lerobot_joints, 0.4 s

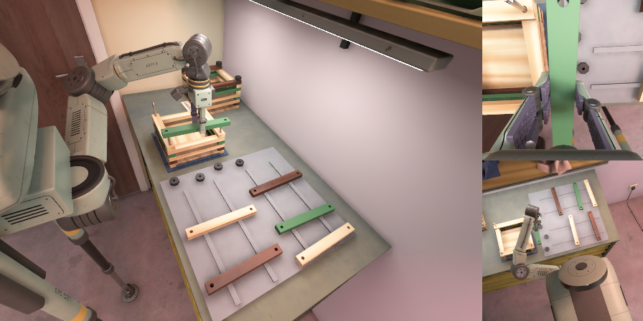R joints -83 111 60 106 -121 -110 -31, 589 157 216, 0 0 -100, -6 -100 0, 29. Torso joints 617. Base. Camera 357 -448 674, 41 59 -69, 86 -49 10
{"j1.pos": -82.5, "j2.pos": 111.3, "j3.pos": 60.5, "j4.pos": 106.2, "j5.pos": -120.7, "j6.pos": -109.8, "j7.pos": -31.4, "grip.pos": 24, "t1.pos": 617.4, "forward.pos": 0.0, "left.pos": 0.0, "turn_left.pos": 0.0}

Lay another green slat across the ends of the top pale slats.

{"j1.pos": -87.9, "j2.pos": 111.1, "j3.pos": 65.6, "j4.pos": 96.1, "j5.pos": -115.0, "j6.pos": -110.5, "j7.pos": -15.0, "grip.pos": 16, "t1.pos": 618.3, "forward.pos": -0.1, "left.pos": -0.1, "turn_left.pos": 0.0}
